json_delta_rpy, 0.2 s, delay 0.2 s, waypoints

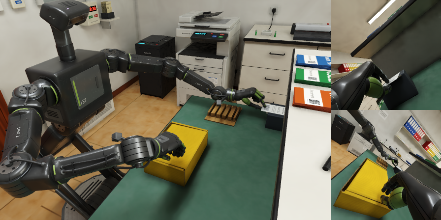R 522 -107 918, 6 34 -94, 17 92 34, 6, tips 15 36 124, 21 57 125, 4 57 125, -12 58 122, -27 61 109. L 763 410 880, 84 -1 -55, -55 1 -84, 0, tips 15 -36 125, 16 -55 126, 6 -43 74, -10 -40 66, -21 -39 60. Base. Camera 798 -637 1460, -40 75 -52, 89 44 -5

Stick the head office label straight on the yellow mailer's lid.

{"right": {"position": {"x": -0.1, "y": 0.1, "z": -0.4}, "thumb": {"thumb_x": -1.4, "thumb_y": -0.4, "thumb_z": -0.1}, "index": {"index_x": 0.0, "index_y": 0.2, "index_z": 0.1}, "middle": {"middle_x": 0.0, "middle_y": 0.2, "middle_z": 0.1}, "ring": {"ring_x": 0.0, "ring_y": 0.8, "ring_z": 0.0}, "little": {"little_x": -0.1, "little_y": -0.1, "little_z": 0.0}}, "left": {"position": {"x": -0.1, "y": 0.1, "z": -0.2}, "thumb": {"thumb_x": 0.0, "thumb_y": -5.3, "thumb_z": 0.0}, "index": {"index_x": 0.5, "index_y": 3.8, "index_z": 0.0}, "middle": {"middle_x": -0.5, "middle_y": -0.1, "middle_z": -0.6}, "ring": {"ring_x": 0.7, "ring_y": -0.7, "ring_z": 0.0}, "little": {"little_x": -0.1, "little_y": 0.0, "little_z": -0.6}}, "base": {"forward": 0.2, "left": 0.0, "turn_left": 0.0}}
